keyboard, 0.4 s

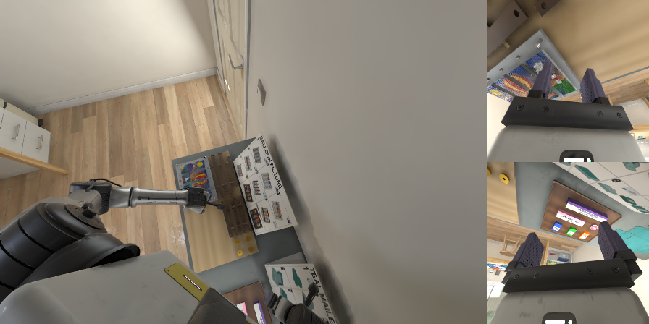R 127 718 -244, -17 98 -13, 79 6 -61, 94. L -195 892 124, 0 100 0, -42 0 -91, 50. Base. Camera 1795, 0 93 36, 100 0 0

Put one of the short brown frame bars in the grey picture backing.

L> d77 f4 s27 e38
